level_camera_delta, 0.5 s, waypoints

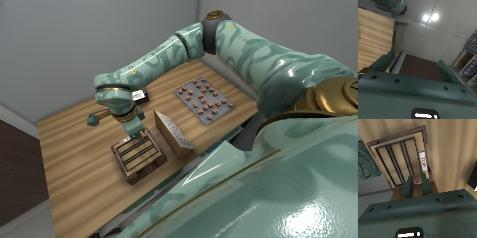R -151 439 233, 0 100 0, -58 0 82, 21. L -520 211 -171, 0 100 0, -76 0 -65, 110. Base. Head -40 56. Camera 558, 0 83 56, 100 0 0

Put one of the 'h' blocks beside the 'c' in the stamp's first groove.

R502518502500500500479 L500500500 B500500500 E502500
